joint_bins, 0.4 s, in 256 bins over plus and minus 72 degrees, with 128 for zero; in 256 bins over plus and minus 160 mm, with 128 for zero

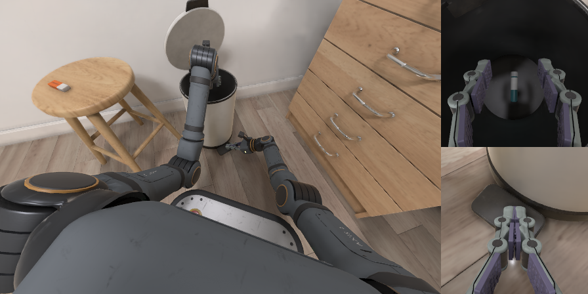R joints 38 -15 27 49 -62 78, 553 119 34, 5 81 -58, 100 -6 1, 0. L joints 32 -5 106 -18 -98 -167, 632 246 352, 63 22 -75, 35 -94 2, 55. Torso joints 14. Camera 116 22 734, 51 17 -84, 32 -95 0

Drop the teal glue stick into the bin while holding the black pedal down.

128 128 128 128 128 128 1 128 140 137 142 120 135 132 128
